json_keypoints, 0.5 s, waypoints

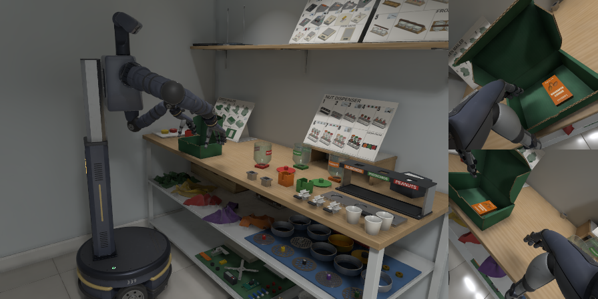R 447 -252 908, -8 11 -99, 83 56 0, 96, tips 15 -12 123, 21 106 124, 4 106 126, -12 107 122, -28 103 103. L 408 77 895, 1 0 -100, -95 -30 0, 96, tips 15 11 123, 21 -103 125, 4 -104 125, -12 -105 122, -28 -103 103. Base. Camera -178 -1884 1354, 38 89 -26, 92 -39 2
{"right": {"points": [455.9, -265.9, 1027.3, 398.6, -284.5, 908.4, 495.0, -219.9, 908.5], "thumb": [14.8, -12.1, 123.0], "index": [20.8, 105.5, 123.9], "middle": [4.3, 106.0, 125.6], "ring": [-12.3, 106.8, 121.6], "little": [-27.7, 102.7, 103.2]}, "left": {"points": [407.6, 77.6, 1014.7, 353.0, 59.6, 894.4, 463.6, 94.5, 894.9], "thumb": [15.2, 10.6, 123.4], "index": [20.9, -102.9, 125.2], "middle": [4.2, -104.2, 125.4], "ring": [-12.5, -105.0, 121.8], "little": [-28.2, -103.0, 103.1]}, "base": [0.0, 0.0, 0.000]}

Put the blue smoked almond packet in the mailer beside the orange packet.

{"right": {"points": [456.2, -265.8, 1027.2, 398.9, -284.5, 908.3, 495.3, -219.9, 908.3], "thumb": [14.9, -12.1, 123.2], "index": [20.7, 105.5, 124.0], "middle": [4.4, 106.3, 125.5], "ring": [-12.2, 106.7, 121.6], "little": [-28.0, 104.7, 102.6]}, "left": {"points": [381.5, 194.8, 1015.9, 328.8, 170.7, 895.9, 433.8, 219.9, 896.0], "thumb": [15.2, 11.9, 123.5], "index": [20.9, -106.0, 124.4], "middle": [4.2, -106.6, 125.3], "ring": [-12.5, -107.1, 121.8], "little": [-28.1, -104.6, 102.3]}}
